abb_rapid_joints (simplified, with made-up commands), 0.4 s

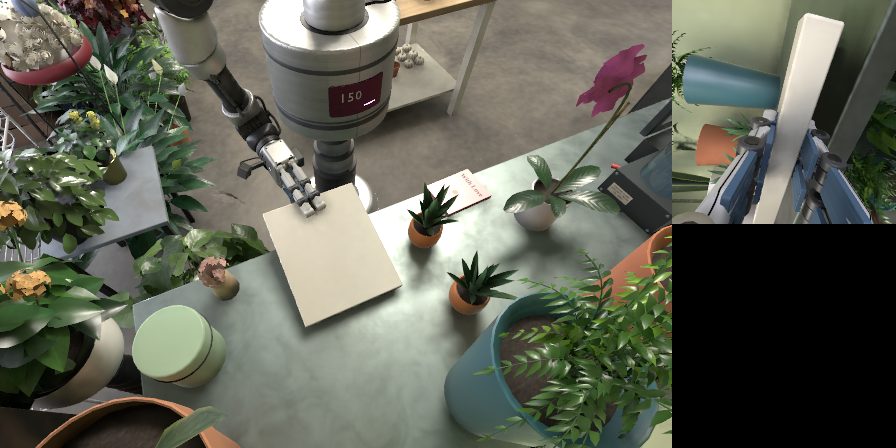R joints 65 79 119 107 85 -105, 402 -221 955, 97 17 -17, -17 0 -99, 21. Torso joints 204. Camera 804 -331 1534, -50 20 -84, 41 91 -2
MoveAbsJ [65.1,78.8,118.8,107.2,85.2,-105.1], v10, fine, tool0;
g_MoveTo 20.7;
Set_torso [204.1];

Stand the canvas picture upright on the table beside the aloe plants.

MoveAbsJ [59.0,58.8,129.9,113.2,70.4,-94.2], v200, fine, tool0;
g_MoveTo 14.7;
